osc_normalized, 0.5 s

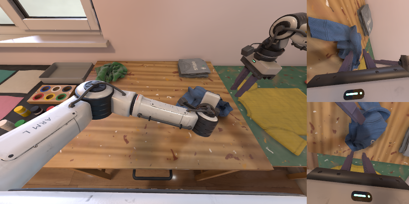R 520 -381 938, 0 0 -100, 100 1 0, 34. L 501 -252 900, 77 -44 -47, 41 -23 88, 39. Base. Camera 146 1 1305, 63 1 -77, 1 -100 0

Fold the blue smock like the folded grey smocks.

[0.000, 0.000, 0.000, 0.000, 0.000, 0.000, 0.46, 0.100, -0.043, -0.037, 0.000, 0.000, 0.000, 0.39, 0.000, 0.000, 0.000]
